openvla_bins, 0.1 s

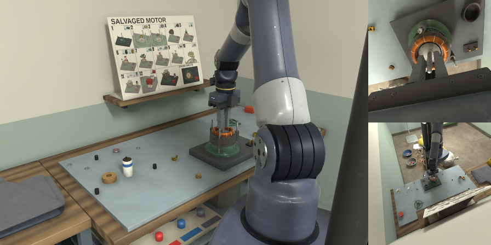R 137 7 1066, -1 93 36, 75 -23 62, 19. Base. Camera 514, 0 -94 -35

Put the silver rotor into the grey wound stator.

128 128 128 128 128 128 50 128 128 128
